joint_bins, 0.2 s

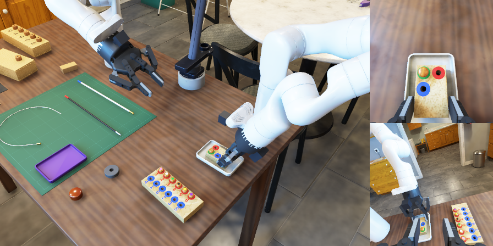R joints 44 26 18 127 -107 60 -50, 357 114 1049, 4 90 -44, 94 -18 -28, 33. L joints -71 63 -67 140 61 34 52, 275 308 836, -5 -46 -88, -100 10 0, 49. Camera 843 554 1507, -61 -42 -67, -57 82 0

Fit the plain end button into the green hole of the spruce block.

128 128 128 128 128 128 128 97 119 120 108 127 107 139 137 164
